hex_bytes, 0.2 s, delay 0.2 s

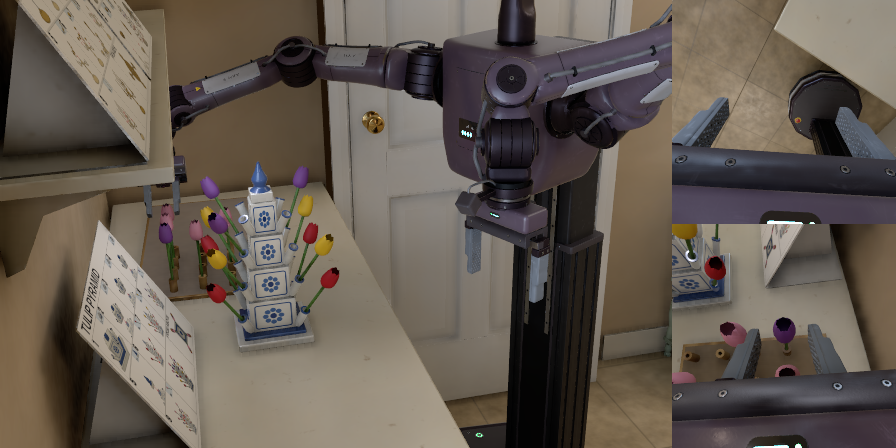R -408 658 1643, 11 68 -72, -99 0 -15, 48. L 221 554 1059, 0 100 0, -60 0 80, 110. Base. Camera 852, -2 40 92, 100 5 0

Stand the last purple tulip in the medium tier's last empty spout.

7B47FA8E4800800800916800800800800800800000800800800
